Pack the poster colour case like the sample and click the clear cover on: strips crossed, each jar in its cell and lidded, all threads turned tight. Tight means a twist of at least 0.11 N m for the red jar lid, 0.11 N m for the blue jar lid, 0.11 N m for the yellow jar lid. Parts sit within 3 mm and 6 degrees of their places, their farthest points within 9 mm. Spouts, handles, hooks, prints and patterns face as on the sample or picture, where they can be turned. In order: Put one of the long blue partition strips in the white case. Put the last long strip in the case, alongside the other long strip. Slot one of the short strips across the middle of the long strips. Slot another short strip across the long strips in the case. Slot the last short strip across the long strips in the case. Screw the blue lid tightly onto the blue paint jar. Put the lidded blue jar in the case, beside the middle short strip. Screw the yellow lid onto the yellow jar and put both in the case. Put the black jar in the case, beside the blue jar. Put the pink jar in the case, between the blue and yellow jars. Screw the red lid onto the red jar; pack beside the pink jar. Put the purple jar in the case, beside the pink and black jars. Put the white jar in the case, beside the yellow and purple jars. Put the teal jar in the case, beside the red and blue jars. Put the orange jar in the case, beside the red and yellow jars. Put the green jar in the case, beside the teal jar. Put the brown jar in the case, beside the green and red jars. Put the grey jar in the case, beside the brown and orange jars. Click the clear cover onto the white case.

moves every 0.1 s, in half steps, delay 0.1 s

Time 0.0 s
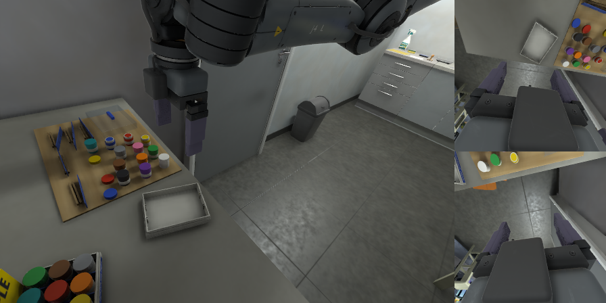C540 R462556432500600500435500576094e462458500 L485560328500600500434500576094e558505355

hold
B500499503
B499497510
B497495520
B496492530
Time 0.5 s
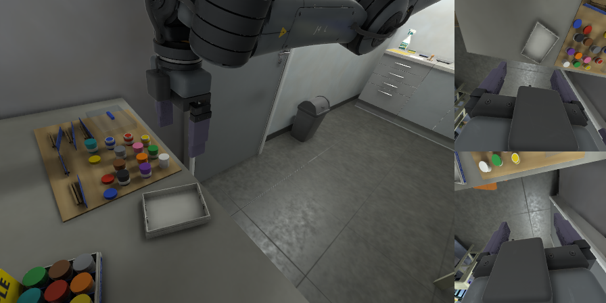C540 R462556431500600500433500574094e461458499 L487560326500600500433500574094e559505355

B496489539
B495486548
B494484555
B493482562
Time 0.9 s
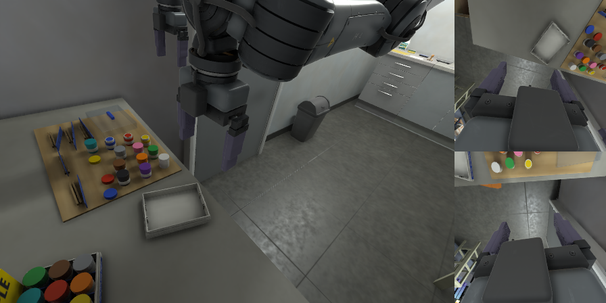C540 R463556419500600500424500565094e454458488 L501560319500600500424500565094e568505357

B493480568
B493479573
B492478576
B492478578
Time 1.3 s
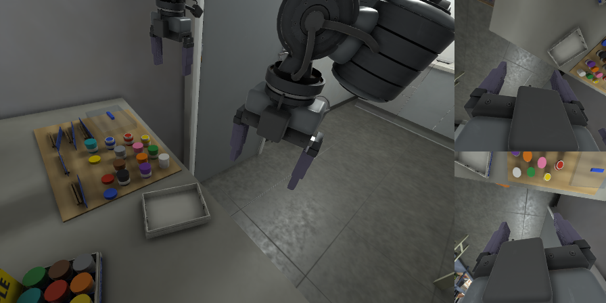C540 R468556401500600500412500547094e445458467 L526560311500600500412500547094e583505362

B492478578
B492477578
B492478577
B493479574
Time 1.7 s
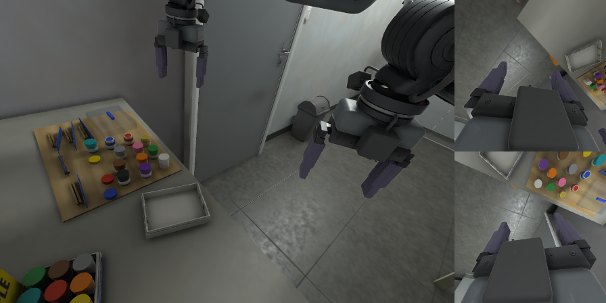C540 R478556382500600500403500525094e440458440 L557560309500600500403500525094e599505372

B493480570
B493482564
B494483558
B495486550
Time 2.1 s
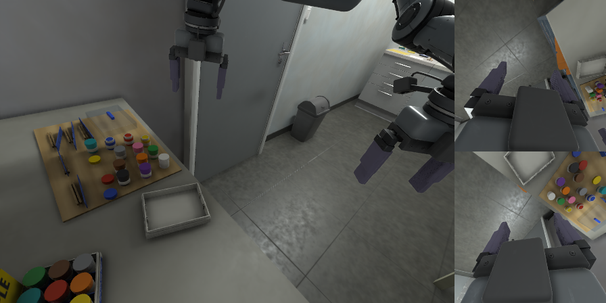C540 R490556368500600500400500504094e441458416 L582560312500600500400500504094e612505384

B495488542
B496491533
B497493524
B498496514
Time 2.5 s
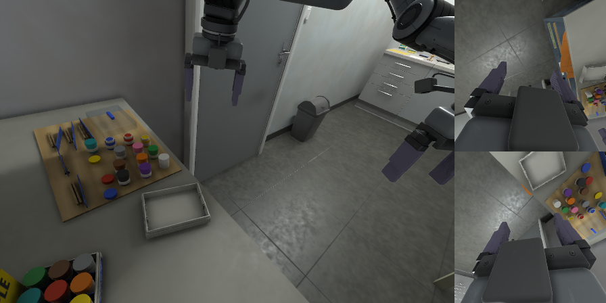C540 R499556361500600500400500492094e444458401 L597560317500600500400500492094e618505392

hold
hold
hold
hold
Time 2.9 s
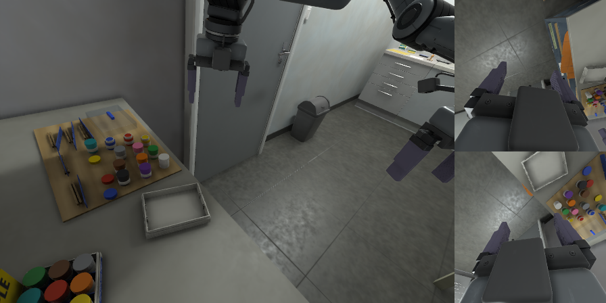C540 R500556360500600500400500491094e445458399 L598560318500600500400500490094e619505394

hold
R484506506500498500460
R464514517500494500460
R435526531500488500460
R410534542500484500500
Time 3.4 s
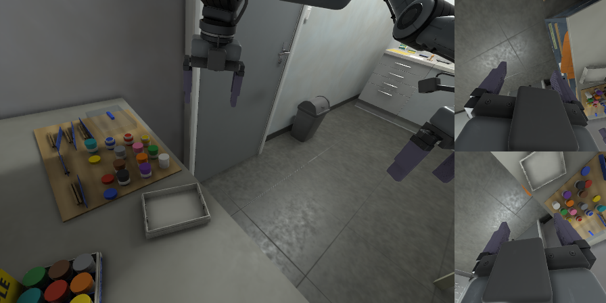C540 R496558362500600500401500489094e442459402 L598560318500600500400500490094e619505394

R396540549500484500500
R391542551500482500460
R389544550500482500460
R391544551500482500469
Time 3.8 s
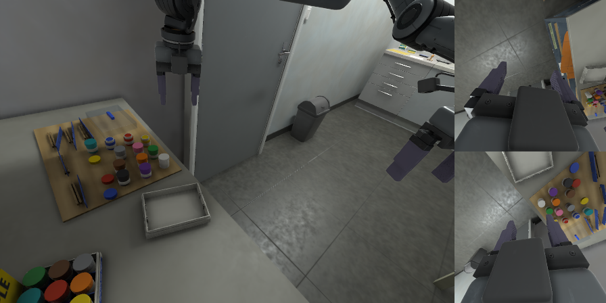C540 R474566372501600500403501476057e429466420 L598560318500600500400500490094e618505394

R391542551499482502500
R388542552499482502500
R388542552500480500500
R389542550500480500500
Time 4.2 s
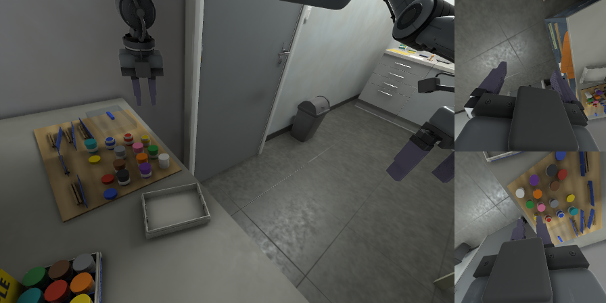C540 R450576383500600500407500463026e421472441 L598560318500600500400500490094e619505394

R390542548499482502500
R391542551499482502500
R391542551500480500500
R389542550500480500500e497494512
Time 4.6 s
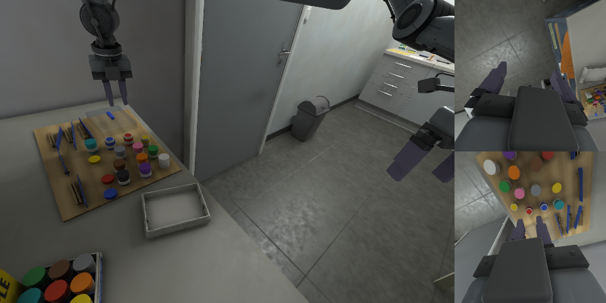C540 R425585394500600500413500450026e420474455 L598560318500600500400500490094e619505394

R390542548499482502500e498490499
R392542549499482502500e497494486
R394540548500482500500e501500477
R403536543500484500500e503506468
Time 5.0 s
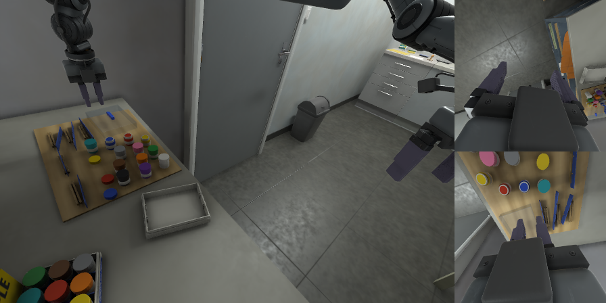C540 R401595405500600500421500438026e419473455 L599560318500600500400500490094e619505394

R427526532499488502500
R456518520499492502500
R479508508
hold
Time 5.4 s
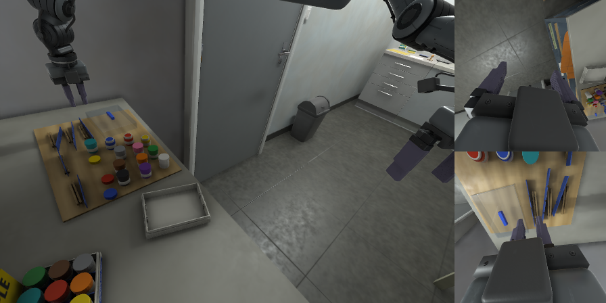C540 R385601413500600500428500431026e420474449 L598560318500600500400500490094e619505394

R500500500
hold
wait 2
R500504500 L500504500
R500518500e501516498 L500516500e500518500
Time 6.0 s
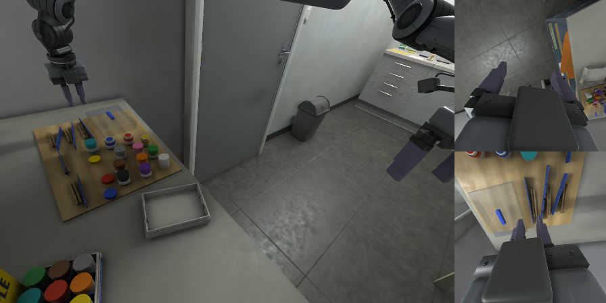C540 R384601413500600500428500431026e420475449 L598560318500600500400500490094e619505394

R500534500e500534500 L500534500e500534500
R502546501e501544498 L499546502e502544501
R501550498e501546492 L500550500e504544502
R500544500e500542496 L501544498e502542501
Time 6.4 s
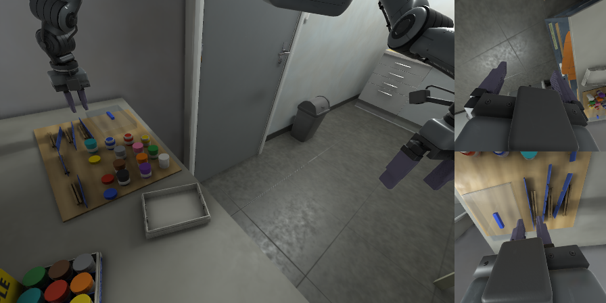C540 R384608413500600500428500431026e420481448 L598567318500600500400500490094e619511394

R499538502e500538500 L500540500e500540500
R499530502e499536506 L498532499e498536499
R500518500e498526510 L500518500e494526498
hold
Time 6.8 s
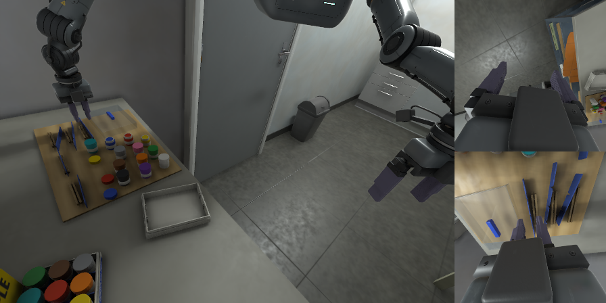C540 R384617413500600500428500431026e420490448 L598576318500600500400500490094e619520394

L498498499
hold
hold
R500510500
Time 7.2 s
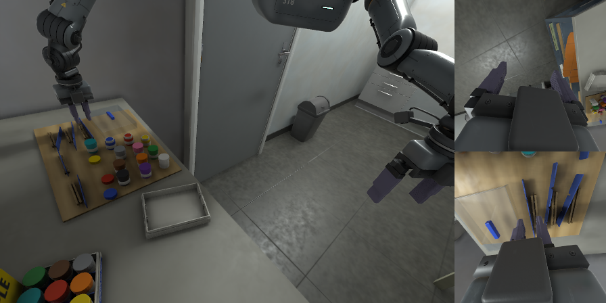C540 R384617413500600500428500431026e420491449 L598576318500600500400500490094e618521394

R500520500
R500530500
R499534502
R500530500
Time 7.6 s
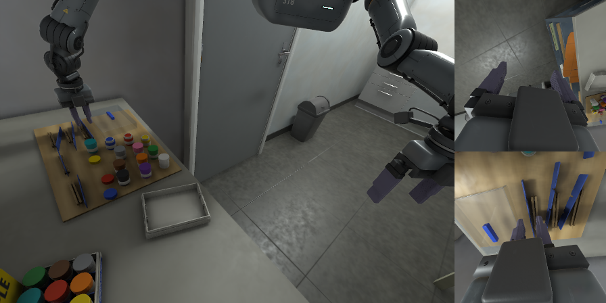C540 R384621413500600500428500431026e421493446 L598576318500600500400500490094e618521394

R500524500500500500474
R500516500
R500508500
hold
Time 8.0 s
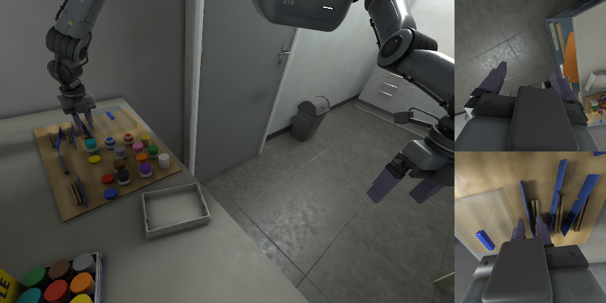C540 R384627413500600500428500431026e422496441 L598576318500600500400500490094e618521394

hold
hold
hold
hold
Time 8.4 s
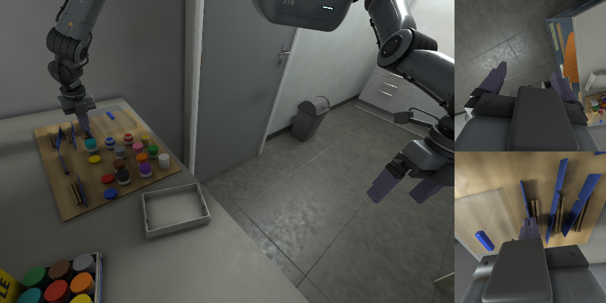C540 R384627413500600500428500431001e422496441 L598576318500600500400500490094e618521394

hold
R500484500
R503464499500498500500
R513446490500494500500 L500500500
R529442478500490500500
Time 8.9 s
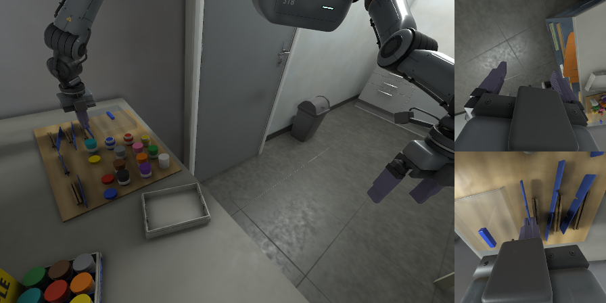C540 R384623413500600500428500430001e421494444 L598576318500600500400500490094e618521394

R555454458500482500500
R574472445500474500500
R584488436501470498500
R587496435501468498500
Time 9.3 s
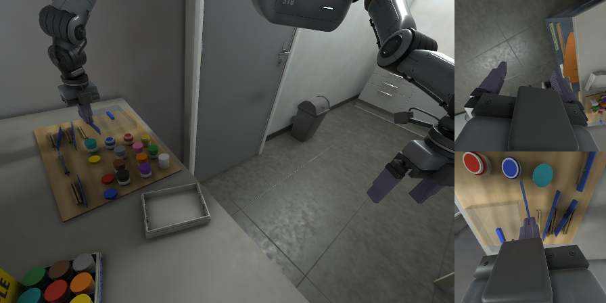C540 R395613405499600499438499421001e420489451 L598576318500600500400500490094e618521394

R588500433500468500500
R587500435500470500500
R589500434500470500500
R587500435500468500500
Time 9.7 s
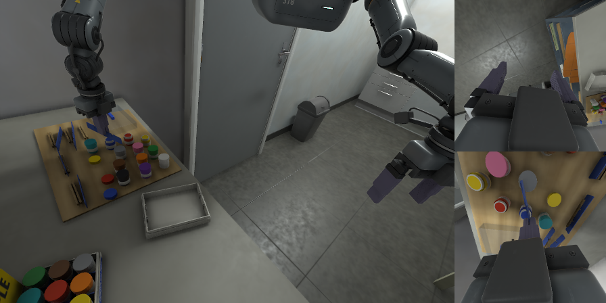C540 R414612391500600500459500409001e421491444 L598576318500600500400500490094e618521394

R587502435500468500500
R587502435501470498500
R587500435500470500500
R587500435500468500500
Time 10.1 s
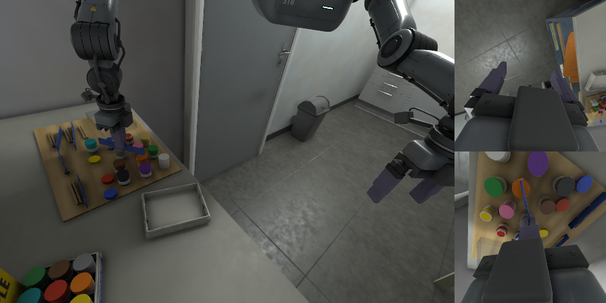C540 R433613376500600500481500402001e424494431 L598576318500600500400500490094e618521394

R587500435500468500500
R588500433500470500500
R587500435500470500500
R587500435500470500500
